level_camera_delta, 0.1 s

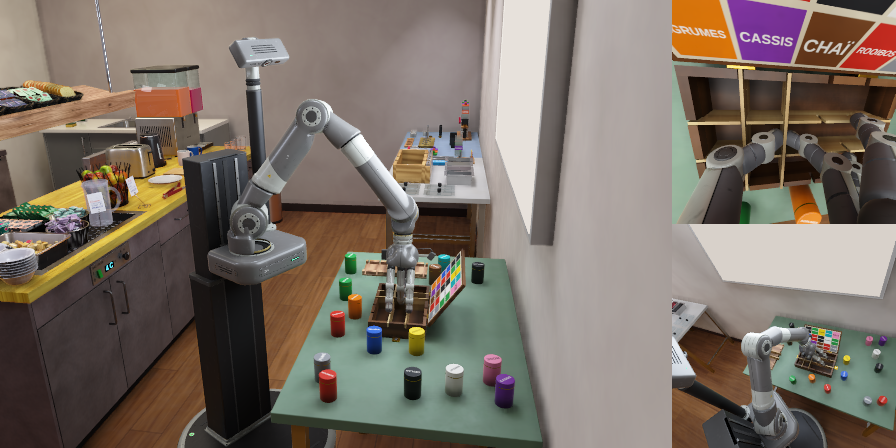R 184 810 1619, -3 99 -16, -19 -16 -97, 0, tips 0 -11 175, 30 95 176, 0 9 178, -30 95 177. Base. Camera 864, -1 33 95, 100 3 0

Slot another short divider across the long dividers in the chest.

R501509500498500500500t500520490i500501500m500469482r500500500 B500500500
